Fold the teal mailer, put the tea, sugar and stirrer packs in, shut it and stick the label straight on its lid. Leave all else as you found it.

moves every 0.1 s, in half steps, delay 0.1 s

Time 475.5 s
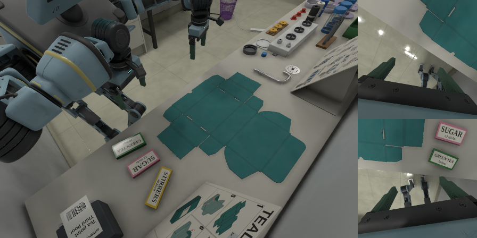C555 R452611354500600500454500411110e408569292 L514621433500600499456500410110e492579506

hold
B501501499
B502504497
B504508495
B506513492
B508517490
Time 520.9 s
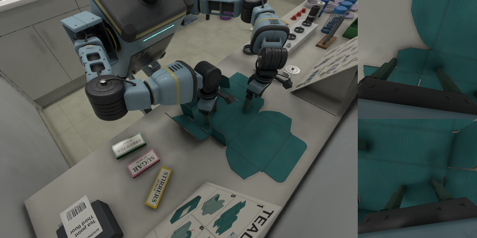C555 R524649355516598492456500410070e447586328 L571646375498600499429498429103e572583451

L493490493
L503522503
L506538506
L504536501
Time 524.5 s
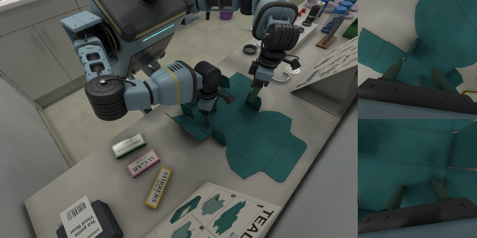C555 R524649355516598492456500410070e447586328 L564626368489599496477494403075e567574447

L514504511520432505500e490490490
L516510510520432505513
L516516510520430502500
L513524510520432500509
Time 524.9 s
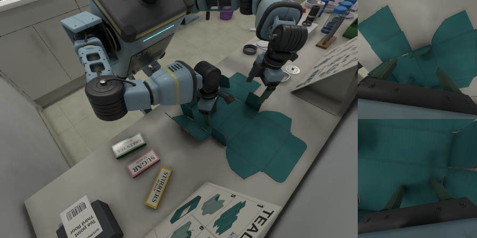C555 R524649355516598492456500410070e447586328 L567627371486599504528508404101e566573444

L512536508518436498500
L511548505516440498500
L509556503513456498500
L503552500507474498500
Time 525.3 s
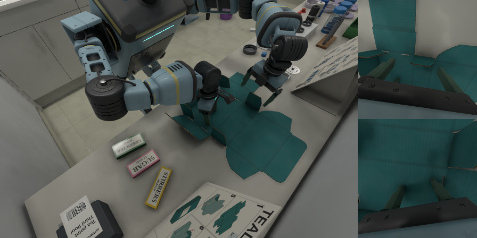C555 R524649355516598492456500410070e447586328 L568636372484598510565518426110e565577443

L501532499501488499500
L504514498
hold
hold
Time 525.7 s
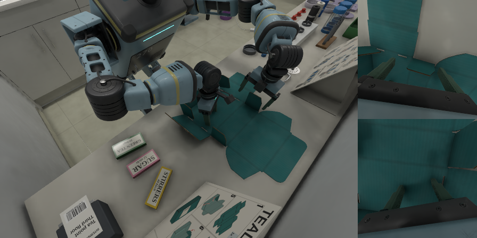C555 R524649355516598492456500410070e447586328 L568640372485598509569518430110e566579443

L490498510
L481492520
L482484519
L485480516
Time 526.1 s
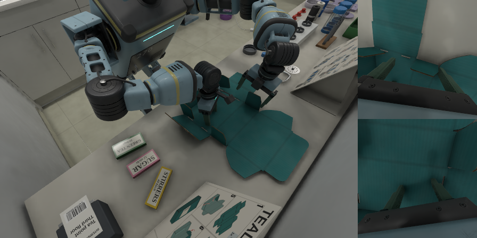C555 R524649355516598492456500410070e447586328 L566637375485599508569516430110e568576447

Re506514503 L481478517e505476515
L478478520
L475480523
L474484528
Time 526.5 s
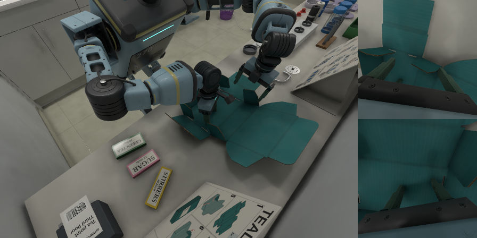C555 R524649356516598492457500410070e447586328 L562632379486599508569516430110e569572451

L471488530
L470492529
L470498529
L472504529504500504500
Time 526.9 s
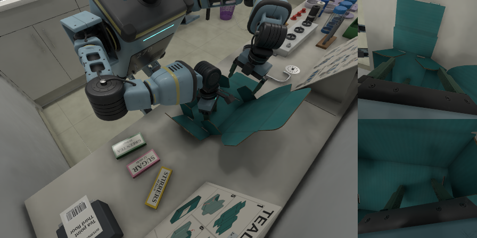C555 R524649356516598492457500410070e447586328 L556629385486599508569515430110e572569456

L474510528
L474514528
L475520526501500501500
L478524523499500499500
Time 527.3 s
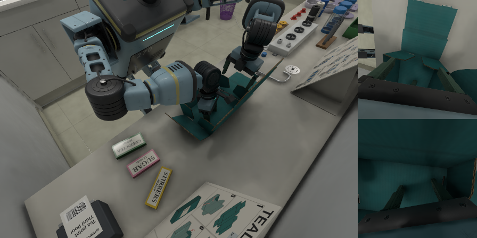C555 R524649356516598492457500410070e447586328 L550630390487599507570514430110e573568461

L483524517497500494500e505496515
L490522510496500493485e503494514
L500520500496500496500e502500504
L507518493499500499471e501506499
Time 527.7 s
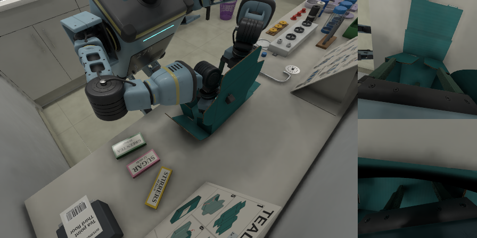C555 R524649356516598492457500410070e447586328 L548632392493600501570506429095e574566464

L515520487499500499500e500506494
L514520486499500499500
hold
L508520494
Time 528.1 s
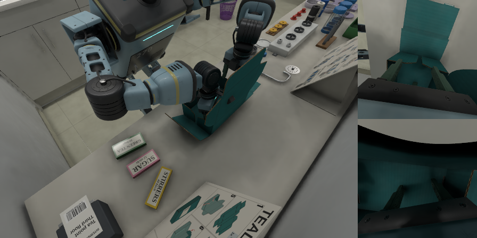C555 R524649356517598492457500410070e447586328 L549632391495600499571503429076e574566464

hold
hold
R499494499500500503490 L507524496
R497450500500500503476 L507528496
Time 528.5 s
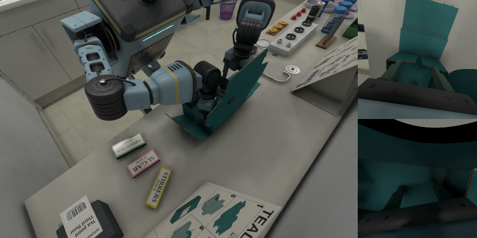C555 R524649356516598492457500410070e447586328 L550632390495600498571502429076e574566464

R500402500 L504528498
R494384497500502500481
R474398478504506498500
R452418454508510497500
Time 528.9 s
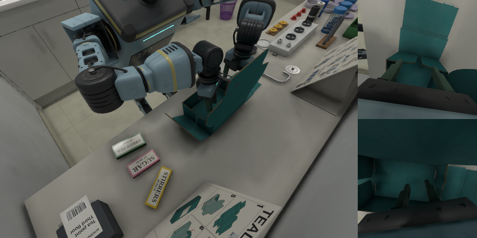C555 R521627355517598493455501411038e442576327 L550632390495600498571502429075e574566464

R433442434511514494500e406480471
R422462423513516493493e388494470
R417482416515518493500e381510475
R420496413517518494500
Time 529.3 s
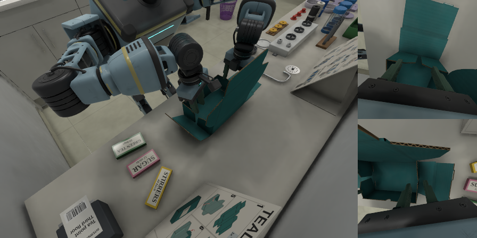C555 R505617339522598500445512417031e419574321 L550632390495600498571502429075e574566464

R427514411517518494500
R430534411515518493495
R441556419515514490500
R457570437518510487500
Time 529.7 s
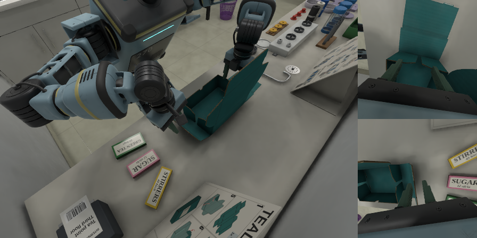C555 R489623322529595508437525426026e398583321 L550632390495600498571502429076e574566464

R482578469518506484500
R506576497514500483500e470532505
R511548505507498487500
R506518503
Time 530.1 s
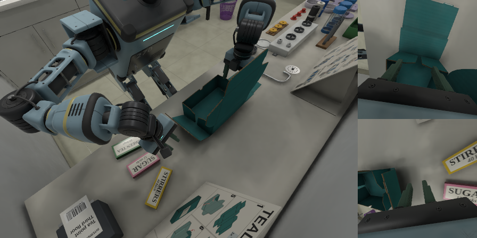C555 R487637318540590517440539431026e391590322 L550632390495600498571502429075e574566464

R503504500
hold
hold
hold
R527500515503500500509
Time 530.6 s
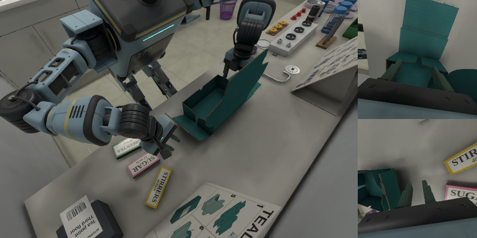C555 R487637319540590517440540431026e390590322 L550632390495600498571502429075e574566464

R552494530501500499522
R560474535496502499500
R555454533490502499511
R557452535484502499500e554466496
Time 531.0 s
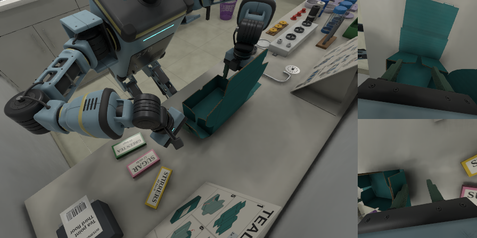C555 R498632326541590514440538430056e400588320 L550632390495600498571502429075e574566464

R563460541480504498500
R561476547474504498500
R554490548472506501500
R545504543473508505500
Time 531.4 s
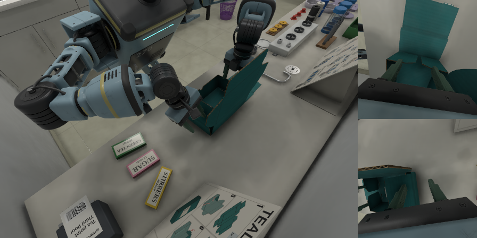C555 R510625335542591496437525426056e414581320 L550632390495600498571502429075e574566464

R539512534476508508494
R527522518478508509500
R518524504478508506500e546484510
R514528497477508503500
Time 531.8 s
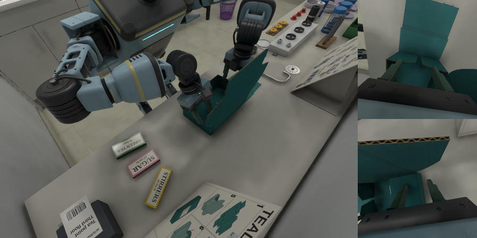C555 R516628340536590477432509428050e427578322 L550632390495600498571502429075e574566464

R514534497479508502496
R517544502484506502500
R517552508490504502500
R513554510
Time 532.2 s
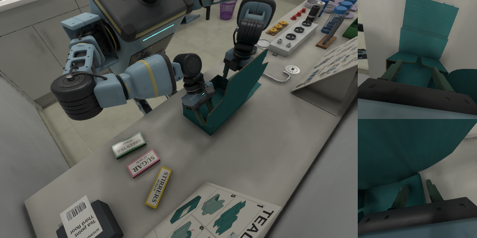C555 R519636342534587465428500430046e434579324 L550632390495600498571502429076e574566464

R506552503500500500494
R498540493500500500500 L504528501504500501500
R491528489500500500488
R491516486
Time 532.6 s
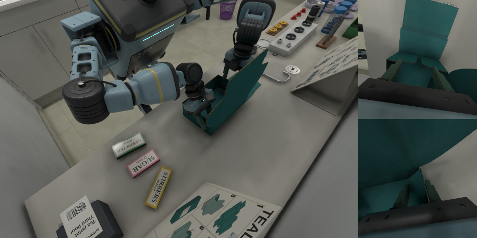C555 R519643341535587464428500430032e435583323 L550632390495600498571502429075e574566464

R491512486500500503490
R494508489500500503479
hold
R500502497
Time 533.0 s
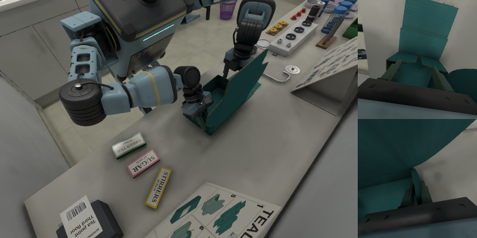C555 R518644340535587465429500430014e433584323 L550632390495600498571502429075e574566464

R503504500 L503528500504500504496
R503512500
R503522500
R503534500
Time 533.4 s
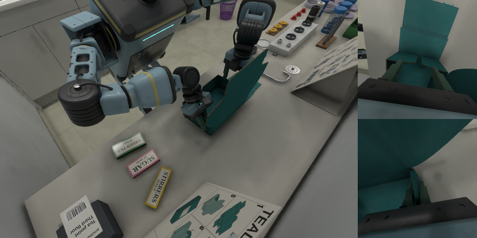C555 R517645340535587464428500430012e433584323 L550632390495600498571502429073e574566464

R503540500499500504500
R503540500
R501546499497502503500
R503546497 L503526503
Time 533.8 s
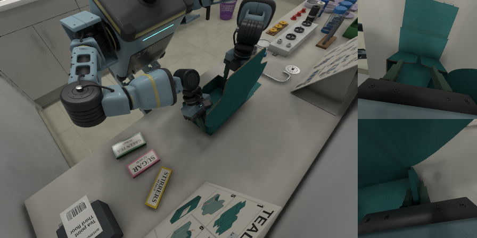C555 R517647340534587465429499430012e433586323 L550632390495600498571502429070e574566463

R503548497496500504503
hold
hold
R503544494492502500500
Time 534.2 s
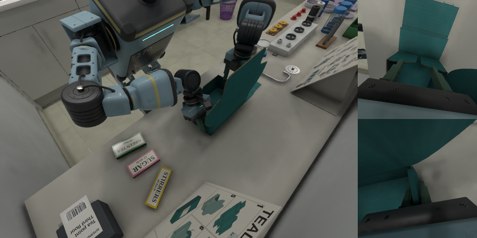C555 R517648340532589466429499429015e433586323 L550632390495600498571502429070e574566463

L503526503504500501500
R504542493490502499500
R504542493
R504542493490502499500
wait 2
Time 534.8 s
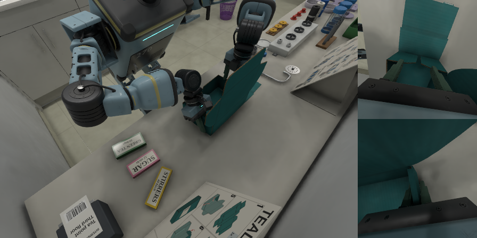C555 R517648340531589466429497429015e434586323 L550632390495600498571502429070e574566463

R504514493494504494500
R503490491497504492486
R504484490
R504484493
R504488493
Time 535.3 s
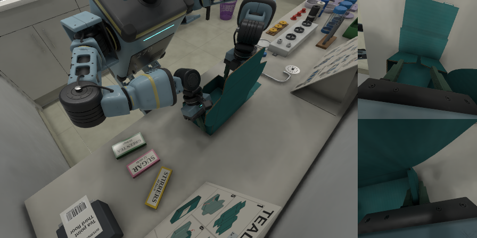C555 R517646340532588466429499430009e433585323 L550632390495600498571503429069e574566464

R504490493
R504494493497500494500
hold
hold
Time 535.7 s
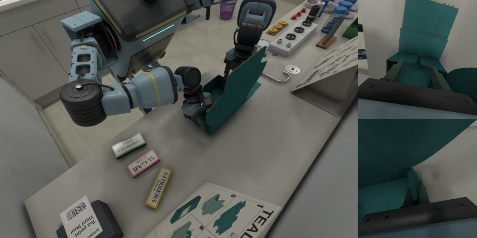C555 R517645340532588465428498430009e433584323 L550632390495600498571503429069e574566464

R503498494497500494508
R504500496e496494499
hold
R504500498
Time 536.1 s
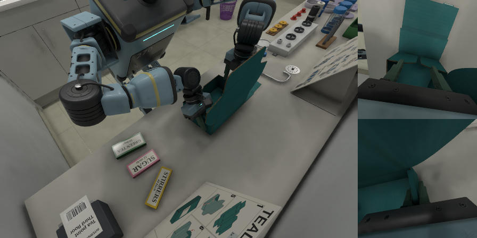C555 R517645340533587464429499430010e433584323 L550632390495600499571503429069e574566464

R503508497
R503516497
R503524497
R503528497
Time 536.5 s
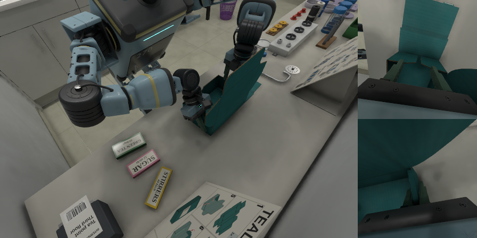C555 R517647339534587465429500430010e433585323 L550632390495600498571503429069e574566463

R501538496497502503500
R501544496496500504500
R501544496
R501546493494500500510
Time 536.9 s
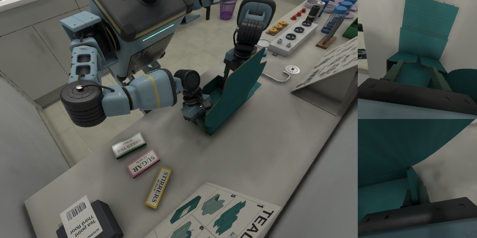C555 R517648340533588465429499430010e433585323 L550632390495600498571502429069e574566463

R501546493494500500504
hold
R503544491492502500500
R503544491489502500500
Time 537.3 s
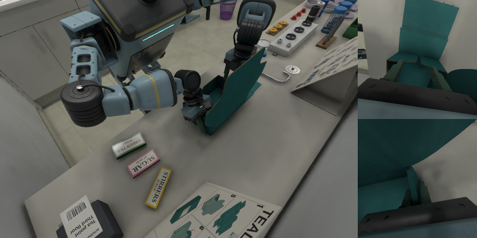C555 R517648340531589466429498430014e434585323 L550632390495600498571502429069e574566463

hold
hold
hold
R506536494494500494486 L497522497
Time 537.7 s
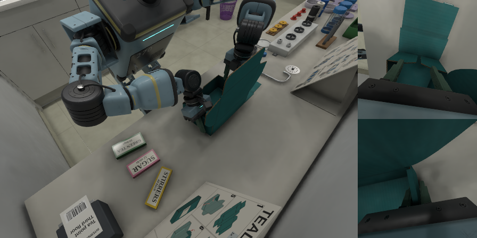C555 R517648340531589465429497430014e434585323 L550632390495600498571502429069e574566463

R506532494496500493500 L491516492
R506530494496500493500 L488508489
L491498492
L496482504501504501500
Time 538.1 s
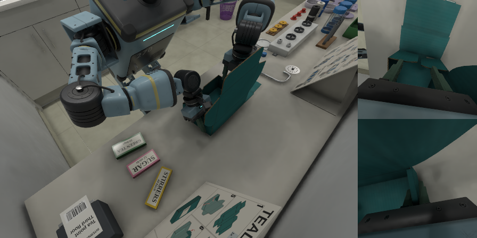C555 R517648340532589467429500430009e433586323 L548632389495600499571503429071e573566462

L499468521501508501504
L508470532499522501500
L519482535497538500509
L529496530497552500500
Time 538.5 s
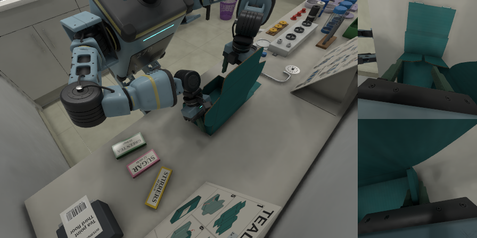C555 R517648340532589467429499430009e433586323 L549626395495600499558502419080e575564468

L533506526497560500506e512510534
L536514526496564499500
L540516527494568497506
L542518529497572497500
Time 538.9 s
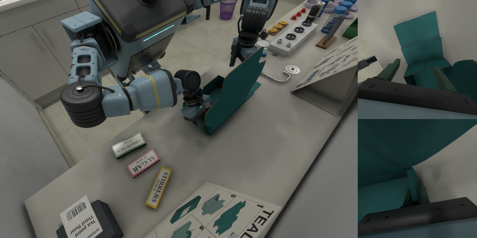C555 R517648340532589467429499430009e433586323 L557628401495600498515499401092e578568477

L540518527497572497505
L542522523496570499500e509520534
L542526520497568497500e506514528
L537534513497562497500
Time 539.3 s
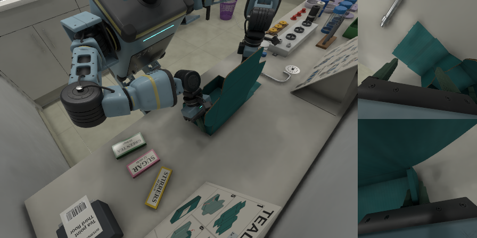C555 R517648340532589467429499430009e433586323 L565632407496600498463496407097e580572484

L536544506499556499503
L531554499499544499500
L525560494499534499500
L517556491500522500500
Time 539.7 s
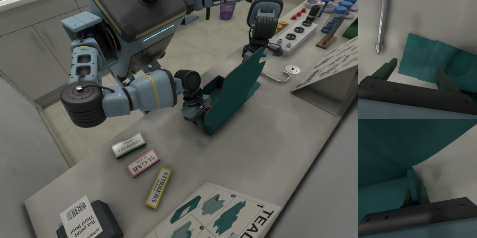C555 R517648340532589467429499430009e433586323 L571642408497600497434496425100e582579485

L508546494500510500500
L504536496500504500500
L504526498
L503514497
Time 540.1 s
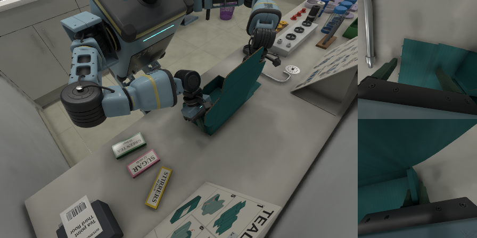C555 R517648340532589467429499430009e433586323 L572650408496600498430496429100e582583484

hold
hold
L497508489499500501500
L492508482
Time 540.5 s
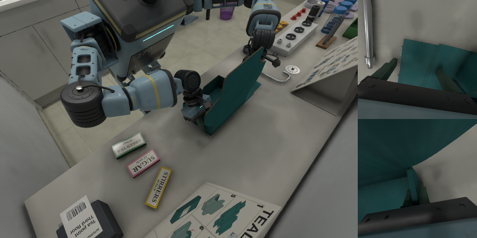C555 R517648340532589467429499430009e433586323 L572650407498600498430497429102e582582483

L488508478497500503500e498498484
L487506479e498498487
L491504486e498496493
L491500489e500498500
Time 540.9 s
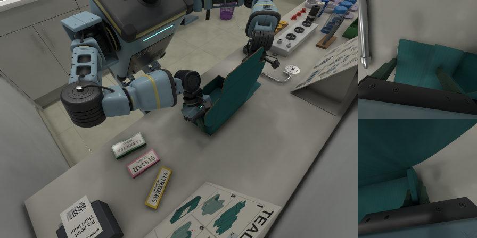C555 R517648340532589467429499430009e433585323 L571650405498600499431498428103e581581481

L491488489
L490474488
L485460481497500503507
L484458479
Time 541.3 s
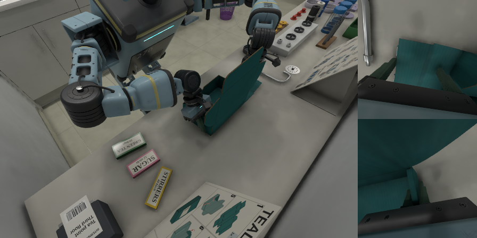C555 R517648340532589467429499430009e433586323 L570645405498600499431498428104e581579480

L494486492
L510524507
L513544510
L507542504
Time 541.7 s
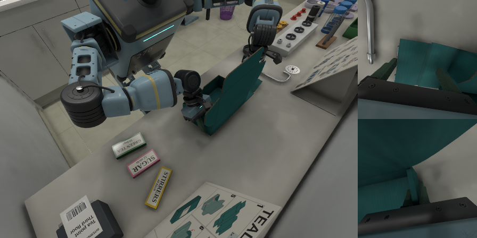C555 R517648340532589467429499430009e433586323 L571647406497600497430496429100e582581482

L500524497
L496504490
L493482487497500503500
L491466486493500507488
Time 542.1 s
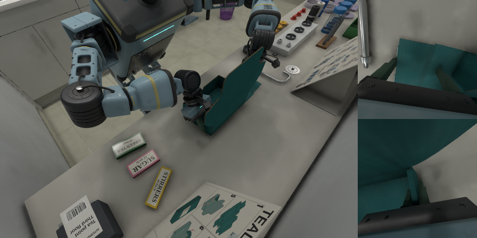C555 R517648340532589467429499430009e433586323 L571648405496600497431496428103e582582482

L488458483492502509500e499480510
L484456479492502509471
L477460472490502510500
L472472468488502510470
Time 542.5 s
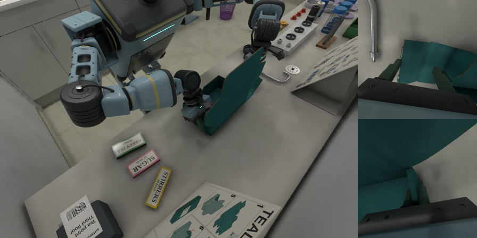C555 R517648340532589467429499430009e433586323 L569638404492599493431490429075e581578483

L482492478486500503500
L491500489482500496472
L500504497483500492500
L506504503487500490474
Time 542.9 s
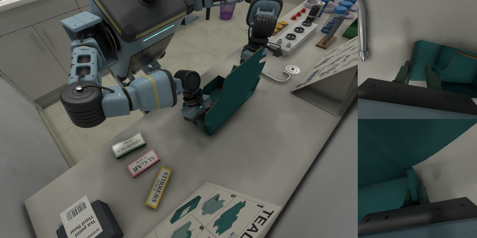C555 R517648340532589467429500430009e433586323 L567637401495598482430484431032e582578486

L512504508493498493500
L514506511497496497500
L510506507500496500500
L507504501
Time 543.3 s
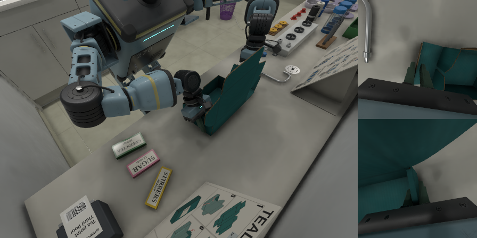C555 R517648340532589467429500430009e433586323 L569637403498598479431484430013e582579490

hold
L503502497500500500487
hold
hold
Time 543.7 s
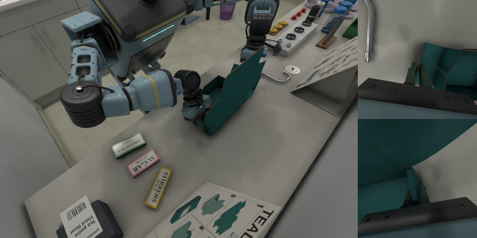C555 R517648340532589467429500429009e433586323 L569637403498598478431483430003e582579491

hold
hold
hold
L503492497504500498500
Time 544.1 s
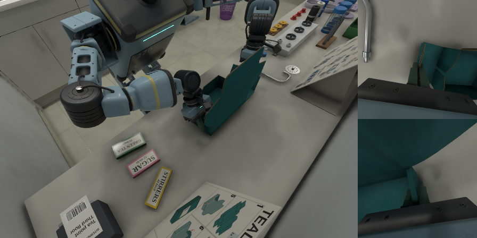C555 R517648340532589467429500429009e433586323 L568637403498597478431482430002e582579491

L498478493507500496500
L490460485511500491500
L481448476514500488500e489456451
L471444464515500487500e481446433
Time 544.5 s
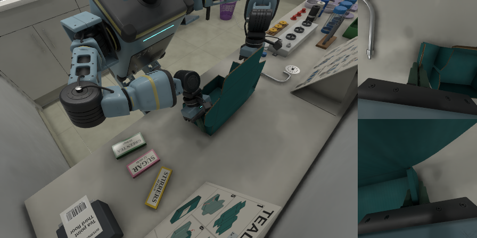C555 R517648340533589467429500429009e432586323 L566629400503599484430491429002e580573484

L462450456515500487500
L458462452511500488500
L461476454508500491500
L475488471
